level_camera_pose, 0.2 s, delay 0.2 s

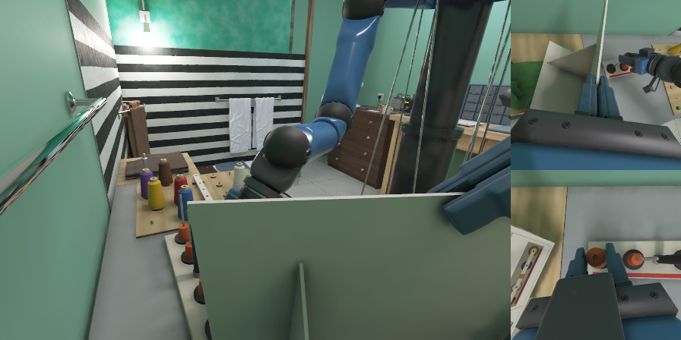R -57 293 328, -50 79 -36, -59 0 81, 31. L 152 90 168, -72 69 10, -4 -18 98, 7. Base. Camera 443, 1 36 93, 100 -2 0
R486573332450579464441500581031 L538522292428569510496482598007 B500500500

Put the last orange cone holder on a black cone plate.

R486591332450579464441500581000 L538522292428569510496482598000
